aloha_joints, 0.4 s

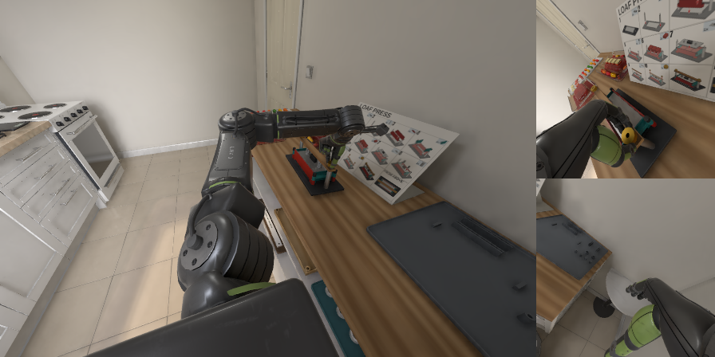R joints 155 72 -91 122 -68 107 -126, 281 -286 365, 0 0 -100, 100 0 0, 96, tips 15 -12 123, 21 106 124, 4 106 125, -12 107 122, -28 104 102. L joints 123 77 -119 96 60 -89 83, 463 544 137, 0 1 -100, -41 -91 -1, 22, tips 14 -28 124, 24 -66 125, 6 -65 125, -10 -43 56, -22 -42 51. Torso joints 394. Base. Head 71 37. Camera 50 82 497, 26 75 -61, 94 -33 0
[2.151, 1.338, -2.072, 1.678, 1.052, -1.546, 1.450, 0.23, 0.014, -0.028, 0.124, 0.024, -0.066, 0.125, 0.006, -0.065, 0.125, -0.010, -0.043, 0.056, -0.022, -0.042, 0.051, 2.714, 1.255, -1.584, 2.138, -1.182, 1.870, -2.201, 1.00, 0.015, -0.012, 0.123, 0.021, 0.106, 0.124, 0.004, 0.106, 0.125, -0.012, 0.107, 0.122, -0.028, 0.104, 0.102, 0.394, 0.000, 0.000, 0.000, 1.237, 0.649]

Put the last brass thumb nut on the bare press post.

[2.146, 1.529, -1.985, 1.675, 1.254, -1.186, 0.594, 0.07, 0.016, -0.044, 0.119, 0.023, -0.056, 0.123, 0.006, -0.058, 0.122, -0.010, -0.044, 0.056, -0.021, -0.041, 0.051, 2.713, 1.255, -1.584, 2.137, -1.182, 1.870, -2.202, 1.00, 0.015, -0.012, 0.123, 0.021, 0.106, 0.124, 0.004, 0.106, 0.125, -0.013, 0.107, 0.122, -0.028, 0.104, 0.102, 0.394, 0.000, 0.000, 0.000, 1.236, 0.650]
